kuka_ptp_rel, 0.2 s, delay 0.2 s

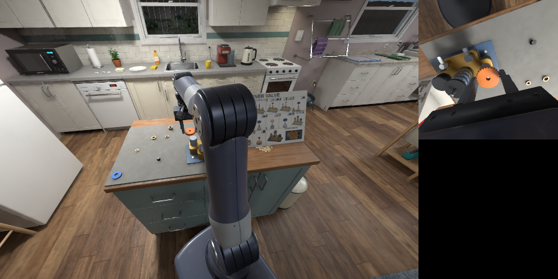R joints 11 25 70 0 86 12, 510 -87 1087, 0 -1 -100, 39 92 -1, 51. Torso joints 466. Base. Camera 12 109 1499, 63 -39 -67, -52 -85 0

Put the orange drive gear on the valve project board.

PTP_REL {A1 -4.15, A2 3.07, A3 3.00, A4 -0.02, A5 -6.06, A6 4.17}
GRIP(41.1)
